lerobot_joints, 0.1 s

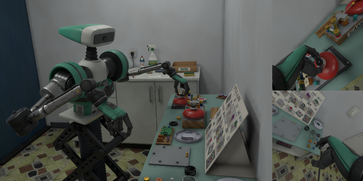R joints -5 69 32 128 70 -82 21, 430 -363 192, 0 0 -100, 100 9 0, 49, tips 15 14 124, 24 79 125, 6 79 125, -10 40 66, -21 39 60. L joints -38 50 57 115 69 -67 -4, 354 542 80, -1 1 -100, -99 -11 1, 31, tips 16 -24 124, 24 -69 125, 7 -71 125, -10 -41 59, -22 -40 54. Torso joints 238. Base. Camera 995 -1192 648, -48 83 -28, 88 48 -7
{"right_j1.pos": -4.7, "right_j2.pos": 69.0, "right_j3.pos": 31.8, "right_j4.pos": 127.6, "right_j5.pos": 70.2, "right_j6.pos": -82.2, "right_j7.pos": 20.6, "right_grip.pos": 51, "right_thumb_x.pos": 15.3, "right_thumb_y.pos": 14.3, "right_thumb_z.pos": 124.0, "right_index_x.pos": 24.1, "right_index_y.pos": 78.6, "right_index_z.pos": 125.1, "right_middle_x.pos": 6.2, "right_middle_y.pos": 78.7, "right_middle_z.pos": 124.7, "right_ring_x.pos": -9.9, "right_ring_y.pos": 40.0, "right_ring_z.pos": 65.9, "right_little_x.pos": -21.0, "right_little_y.pos": 39.3, "right_little_z.pos": 59.8, "left_j1.pos": -38.5, "left_j2.pos": 50.4, "left_j3.pos": 57.3, "left_j4.pos": 114.6, "left_j5.pos": 69.0, "left_j6.pos": -67.4, "left_j7.pos": -3.9, "left_grip.pos": 32, "left_thumb_x.pos": 15.6, "left_thumb_y.pos": -24.3, "left_thumb_z.pos": 124.0, "left_index_x.pos": 24.0, "left_index_y.pos": -69.3, "left_index_z.pos": 125.0, "left_middle_x.pos": 6.5, "left_middle_y.pos": -70.8, "left_middle_z.pos": 125.2, "left_ring_x.pos": -9.7, "left_ring_y.pos": -41.2, "left_ring_z.pos": 58.9, "left_little_x.pos": -22.0, "left_little_y.pos": -40.2, "left_little_z.pos": 53.6, "t1.pos": 238.2, "forward.pos": 0.0, "left.pos": 0.0, "turn_left.pos": 0.0}

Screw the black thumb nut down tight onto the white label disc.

{"right_j1.pos": -4.7, "right_j2.pos": 69.1, "right_j3.pos": 31.6, "right_j4.pos": 127.5, "right_j5.pos": 70.2, "right_j6.pos": -82.1, "right_j7.pos": 20.7, "right_grip.pos": 52, "right_thumb_x.pos": 15.4, "right_thumb_y.pos": 14.0, "right_thumb_z.pos": 123.9, "right_index_x.pos": 24.1, "right_index_y.pos": 78.6, "right_index_z.pos": 125.0, "right_middle_x.pos": 6.2, "right_middle_y.pos": 78.6, "right_middle_z.pos": 124.6, "right_ring_x.pos": -9.9, "right_ring_y.pos": 40.0, "right_ring_z.pos": 65.9, "right_little_x.pos": -21.5, "right_little_y.pos": 39.3, "right_little_z.pos": 59.1, "left_j1.pos": -34.3, "left_j2.pos": 49.5, "left_j3.pos": 51.3, "left_j4.pos": 122.5, "left_j5.pos": 44.7, "left_j6.pos": -76.0, "left_j7.pos": 35.0, "left_grip.pos": 33, "left_thumb_x.pos": 15.6, "left_thumb_y.pos": -23.4, "left_thumb_z.pos": 124.0, "left_index_x.pos": 24.0, "left_index_y.pos": -70.2, "left_index_z.pos": 125.0, "left_middle_x.pos": 6.5, "left_middle_y.pos": -70.3, "left_middle_z.pos": 125.1, "left_ring_x.pos": -9.7, "left_ring_y.pos": -41.2, "left_ring_z.pos": 62.3, "left_little_x.pos": -21.1, "left_little_y.pos": -39.3, "left_little_z.pos": 57.5, "t1.pos": 238.2, "forward.pos": -0.1, "left.pos": 0.0, "turn_left.pos": 0.0}
